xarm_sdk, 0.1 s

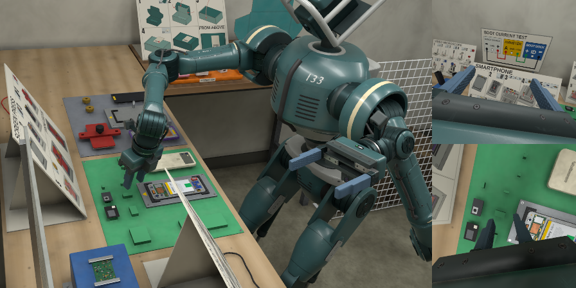R 536 -127 56, 8 -27 -96, -96 -28 0, 37. L 432 384 356, 99 -3 -11, -4 -99 -13, 110. Base. Camera 1058 868 862, -53 -67 -51, -82 57 10
right.set_servo_cartesian([536.2, -127.0, 56.2, -180.0, -16.1, -74.0])
right.set_gripper_position(284)
left.set_servo_cartesian([432.4, 383.6, 355.9, -128.6, -80.2, -53.3])
left.set_gripper_position(850)
base.move(0.0, 0.0, 0.0)

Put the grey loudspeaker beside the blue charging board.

right.set_servo_cartesian([570.9, -137.9, 51.5, -179.9, -7.1, -90.5])
left.set_servo_cartesian([432.4, 383.5, 355.8, -128.5, -80.2, -53.4])
